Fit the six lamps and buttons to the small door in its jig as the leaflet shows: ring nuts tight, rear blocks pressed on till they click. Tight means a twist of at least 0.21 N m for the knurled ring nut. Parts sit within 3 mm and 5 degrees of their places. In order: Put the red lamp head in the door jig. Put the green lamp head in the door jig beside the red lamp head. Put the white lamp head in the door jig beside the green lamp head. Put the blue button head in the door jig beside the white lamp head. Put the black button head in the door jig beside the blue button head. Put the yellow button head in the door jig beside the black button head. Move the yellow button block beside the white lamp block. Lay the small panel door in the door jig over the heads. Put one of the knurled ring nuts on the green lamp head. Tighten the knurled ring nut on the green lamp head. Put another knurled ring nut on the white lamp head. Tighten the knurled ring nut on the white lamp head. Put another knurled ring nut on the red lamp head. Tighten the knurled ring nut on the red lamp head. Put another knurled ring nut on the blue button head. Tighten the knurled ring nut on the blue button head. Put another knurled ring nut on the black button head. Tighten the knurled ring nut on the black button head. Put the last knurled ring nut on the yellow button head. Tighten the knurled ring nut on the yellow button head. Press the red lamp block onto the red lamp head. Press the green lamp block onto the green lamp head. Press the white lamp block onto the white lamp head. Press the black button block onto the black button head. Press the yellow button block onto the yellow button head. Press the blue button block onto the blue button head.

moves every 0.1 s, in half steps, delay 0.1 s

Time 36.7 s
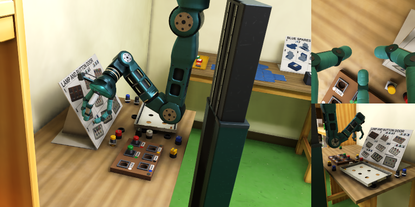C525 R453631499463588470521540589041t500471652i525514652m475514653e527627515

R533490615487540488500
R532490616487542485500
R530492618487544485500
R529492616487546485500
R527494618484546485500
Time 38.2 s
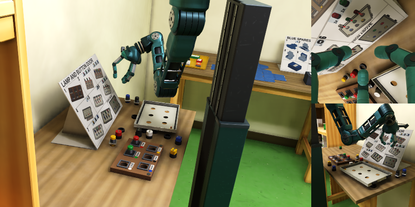C525 R470628595463591479592538503041t500471652i525514652m475514653e520617553

R477508620502526489500
R464514613505526486500
R449520605508524483500
R428530584510524480500
R410542559512522475500
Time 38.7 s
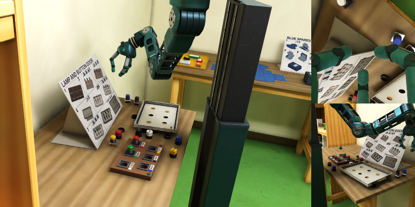C525 R463632627471595487595526481041t500471652i525514652m475514653e513604571

R400554522513518471500
R399558494512514473500
R413556477510508477500
R430550473509506481500
R454544479507504487500
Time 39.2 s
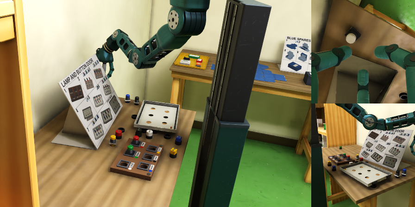C525 R440646632494600497595505469041t500471652i525514652m475514653e495595572

R473534488
R487520493501500499500
hold
hold
hold
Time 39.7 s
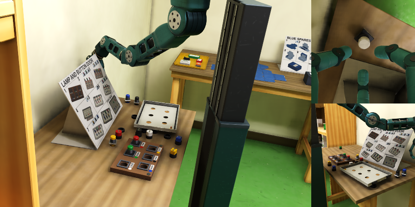C525 R433654629500600500594500467041t500471652i525514652m475514653e489592570

R499510510503508500500t500503500i499499501m503498500
R498522520503516500500t500505500i497498501m505497500
R498532517500514500500
R498536509t500505500i495497500m505497500
R497534503t500505500i495497500m505497500
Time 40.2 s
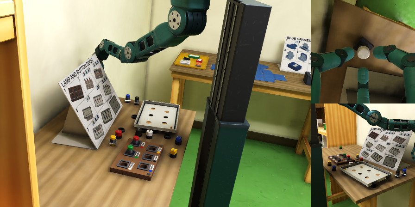C525 R433659632500600500591500459032t500476652i522513653m479512653e487589572

R500526500t500505500i495497500m505497500
R501514499t500505500i495497500m505497500
Rt500505500i495497500m505497500
Rt500505500i495497500m505497500
R500500500t500502499i495497498m504498498
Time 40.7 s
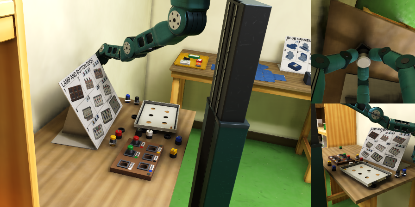C525 R433664632500600500591500459019t500483653i516509654m485509653e486585574

R500494500t500508496i488493493m511494493
R500486500t500513492i482489488m518490488
R500474500t500515492i481489488m519489488
R500466500
R501462499
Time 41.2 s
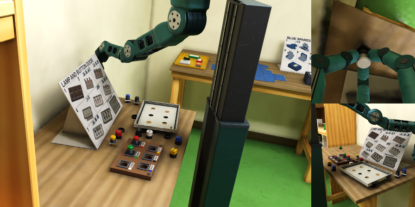C525 R433660632500600500591500459015t500484652i515508652m487508652e487588573

R501464499
R500480500
R500494500
hold
hold
